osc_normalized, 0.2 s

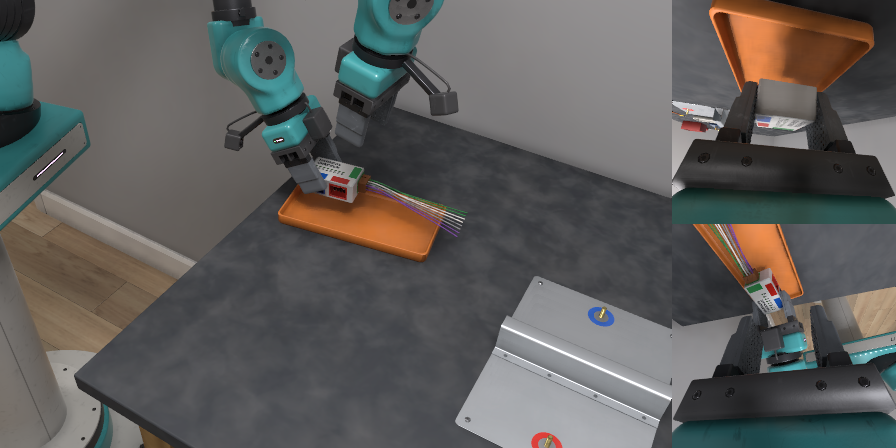R 694 99 207, -17 5 -98, -26 -97 0, 50. L 619 157 67, 50 -3 -87, 6 100 0, 50. Camera 888 -631 689, -22 72 -66, 95 32 3

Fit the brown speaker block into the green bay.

[0.000, 0.000, 0.000, 0.000, 0.000, 0.000, -0.07, 0.005, -0.014, -0.134, 0.000, 0.000, 0.000, 0.14]
